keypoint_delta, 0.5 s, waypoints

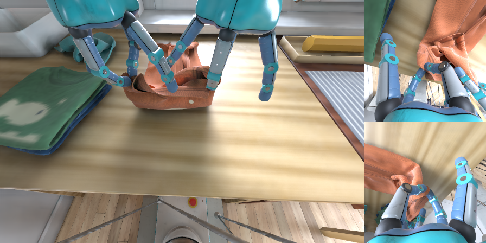R 51 133 167, -7 100 -4, -37 -6 -93, 1, tips 0 -5 120, 76 0 122, 0 9 121, -83 0 119. L -85 133 176, 6 100 -5, 38 3 92, 1, tips 0 6 121, 81 0 120, 0 -8 120, -76 0 121. Base. Head 0 56. Camera 238, 0 83 56, 100 0 0

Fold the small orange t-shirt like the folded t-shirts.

R502480538496499500499500509t500512492i500500500m500477484r498500498 L499480538501500499504501507t500485490i504500497m500522484r500500500 B500500500
